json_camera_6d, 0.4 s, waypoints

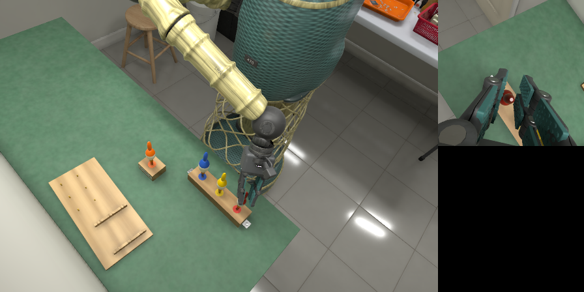R 80 144 861, -20 88 43, -98 -16 -13, 21. Base. Camera 1735, 13 -55 -82
{"arm": {"position": [0.080, 0.144, 0.861], "rotation": [0.040, 0.450, -0.892, -0.978, -0.165, -0.127], "gripper": 0.021}, "base": [0.000, 0.000, 0.000]}

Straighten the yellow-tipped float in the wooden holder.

{"arm": {"position": [0.070, 0.143, 0.859], "rotation": [0.007, 0.440, -0.898, -0.989, -0.127, -0.070], "gripper": 0.021}, "base": [0.000, 0.000, 0.000]}
